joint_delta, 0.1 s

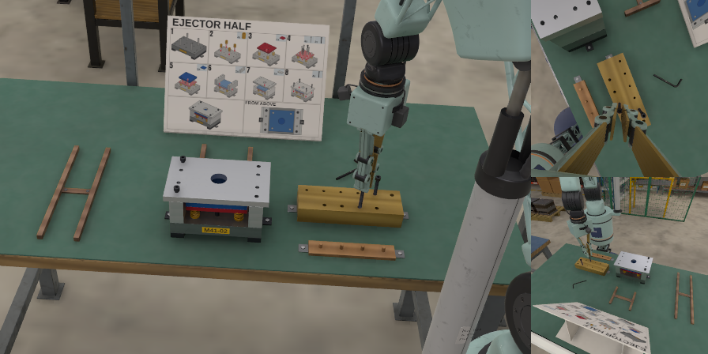R joints -12 30 127 0 22 -38, 604 125 122, 0 0 -100, 77 -64 0, 10. Torso joints 163. Base. Camera -533 551 1069, 77 -14 -63, -14 -99 5

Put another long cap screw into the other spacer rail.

R499472491500537483490 B500500500
